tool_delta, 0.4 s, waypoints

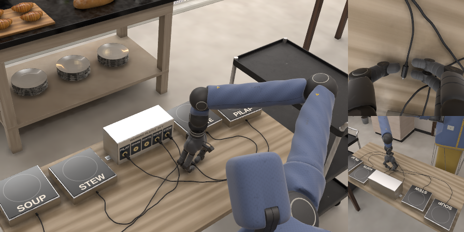R 168 1369 1334, 0 100 0, -68 0 -73, 24, tips 0 -24 158, 15 22 160, -15 22 160. Camera 1371, 4 64 77, 100 -6 0

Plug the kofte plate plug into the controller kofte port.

R500500501500498500492t500504500i500496500m500496500
